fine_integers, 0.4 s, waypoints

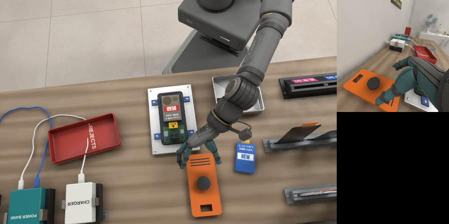R 651 273 869, 51 38 -77, 61 -79 1, 81, tips 13 -10 103, 18 87 105, 3 89 106. Camera 781 299 1588, -27 -23 -94, -54 84 -5
65100,27322,86916,-26245,-9046,-9456,8060,1263,-1042,10314,1764,8688,10500,306,8872,10575

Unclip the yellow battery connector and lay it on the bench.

64935,27094,87072,-26242,-9022,-9437,8060,1305,-1069,10360,1619,8930,10402,305,7353,10326
